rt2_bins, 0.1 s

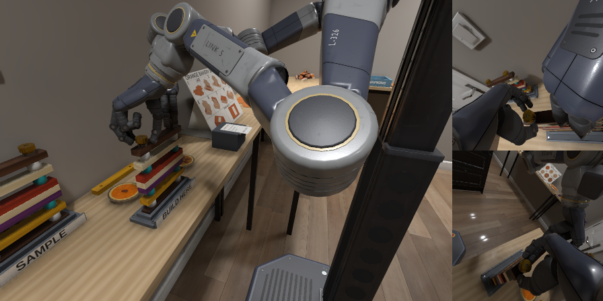R 461 195 212, -1 0 -100, -49 87 1, 32, tips 15 23 124, 24 71 126, 6 70 125, -10 40 66, -21 40 58. L 460 314 211, 1 -1 -100, -92 -40 0, 31, tips 15 -23 124, 24 -70 125, 6 -70 125, -10 -41 63, -22 -39 57. Base. Camera 131 685 412, 31 -84 -44, -94 -35 2

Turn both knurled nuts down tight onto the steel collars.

0 128 128 128 128 128 128 169 128 128 128 128 128 128 128 128 128 128 128 128 128 127 128 128 128 128 128 128 128 173 128 128 128 128 128 128 128 128 128 128 128 129 128 128 128 128 128 128
